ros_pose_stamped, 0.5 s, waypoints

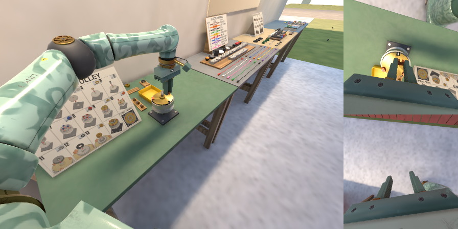R 368 -459 182, 1 -42 -91, -100 2 -2, 46. L 610 217 188, -1 1 -100, -92 39 1, 17. Base. Camera 150 27 521, 67 25 -70, 35 -94 0
right_pose: {position: {x: 0.3682, y: -0.4590, z: 0.1815}, orientation: {x: 0.683, y: -0.697, z: 0.158, w: 0.149}}
right_gripper: {position: 0.0462}
left_pose: {position: {x: 0.6095, y: 0.2170, z: 0.1877}, orientation: {x: 0.550, y: -0.835, z: -0.006, w: 0.002}}
left_gripper: {position: 0.0168}
base: {forward: 0.0000, left: 0.0000, turn_left: 0.000}

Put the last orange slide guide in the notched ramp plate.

right_pose: {position: {x: 0.3675, y: -0.4581, z: 0.1823}, orientation: {x: 0.683, y: -0.697, z: 0.158, w: 0.149}}
left_pose: {position: {x: 0.6197, y: 0.2133, z: 0.1532}, orientation: {x: 0.550, y: -0.835, z: -0.001, w: -0.004}}
left_gripper: {position: 0.0000}
base: {forward: -0.0002, left: -0.0001, turn_left: 0.000}
